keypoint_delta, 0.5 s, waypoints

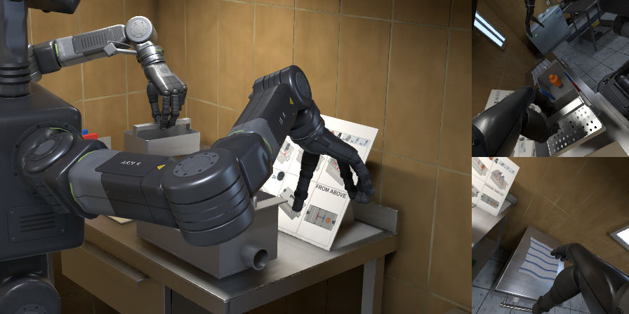R 157 449 1240, 0 100 0, 87 0 49, 96, tips 15 -12 123, 21 106 124, 4 106 125, -13 107 122, -28 104 102. L -167 461 1792, -1 100 1, -65 -1 76, 11, tips 15 -30 124, 24 -56 125, 7 -56 125, -10 -42 56, -22 -41 51. Base. Camera 723, 0 29 96, 100 -1 0

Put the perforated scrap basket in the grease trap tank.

R501500499t500500500 L549516445495499477480499494t502484495i498509496m499509496r500500500l501501501 B500500500
